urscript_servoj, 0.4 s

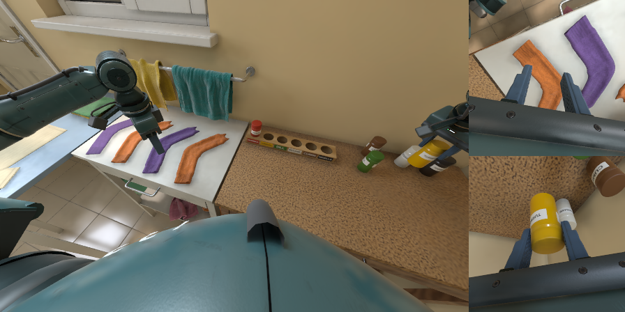R joints 79 72 -75 91 -117 90 -99, 491 -520 939, 19 -37 -91, 89 45 1, 41. L joints 71 64 -63 117 87 -102 5, 400 287 934, 0 0 -100, 71 70 0, 43. Torso joints 348. Base. Camera 106 11 1271, 64 9 -76, 14 -99 0
servoj([1.3786, 1.2651, -1.3103, 1.5949, -2.0485, 1.5762, -1.7332]) # right
rq_move(159) # right
servoj([1.2321, 1.1216, -1.1012, 2.0361, 1.5106, -1.7744, 0.0839]) # left
rq_move(155) # left
set_torso([0.348])
set_base([0.000, 0.000, 0.0000])

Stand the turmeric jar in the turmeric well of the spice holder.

servoj([1.4033, 1.0851, -1.3254, 1.6748, -2.0644, 1.7172, -1.5052]) # right
rq_move(168) # right
servoj([1.2331, 1.1223, -1.1003, 2.0368, 1.5122, -1.7753, 0.0841]) # left
set_base([0.000, 0.000, -0.0005])
